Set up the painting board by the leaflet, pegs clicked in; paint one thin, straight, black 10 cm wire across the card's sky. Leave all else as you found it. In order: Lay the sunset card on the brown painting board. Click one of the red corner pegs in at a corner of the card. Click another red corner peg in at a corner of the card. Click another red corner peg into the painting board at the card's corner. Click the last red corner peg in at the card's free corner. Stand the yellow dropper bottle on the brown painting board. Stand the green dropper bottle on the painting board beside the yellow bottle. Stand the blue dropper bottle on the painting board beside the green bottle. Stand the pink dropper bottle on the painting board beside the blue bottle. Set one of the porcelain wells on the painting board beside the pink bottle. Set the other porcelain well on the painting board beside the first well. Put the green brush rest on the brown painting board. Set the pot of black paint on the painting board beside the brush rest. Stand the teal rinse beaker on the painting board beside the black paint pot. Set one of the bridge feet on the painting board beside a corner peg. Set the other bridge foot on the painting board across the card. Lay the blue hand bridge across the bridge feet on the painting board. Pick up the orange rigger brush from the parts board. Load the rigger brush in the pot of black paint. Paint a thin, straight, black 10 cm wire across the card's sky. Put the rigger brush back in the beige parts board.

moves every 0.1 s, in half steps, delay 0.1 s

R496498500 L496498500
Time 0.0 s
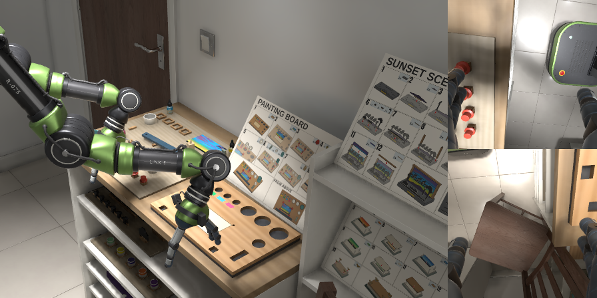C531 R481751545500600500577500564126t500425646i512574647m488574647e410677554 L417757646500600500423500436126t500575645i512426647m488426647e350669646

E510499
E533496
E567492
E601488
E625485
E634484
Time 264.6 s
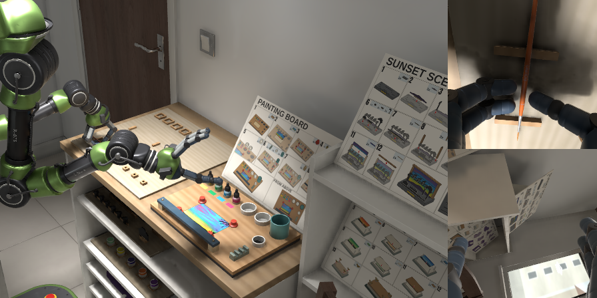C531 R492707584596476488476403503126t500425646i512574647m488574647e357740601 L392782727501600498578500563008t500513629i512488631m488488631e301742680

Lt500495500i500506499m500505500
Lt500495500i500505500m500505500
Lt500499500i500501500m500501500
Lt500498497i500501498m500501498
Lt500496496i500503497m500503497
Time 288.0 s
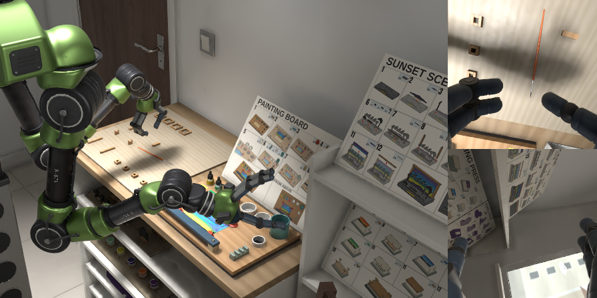C531 R529707536596476488476403503126t500425646i512574647m488574647e394740554 L440753701499600501567500575040t500529629i512472630m488472630e365740648

done
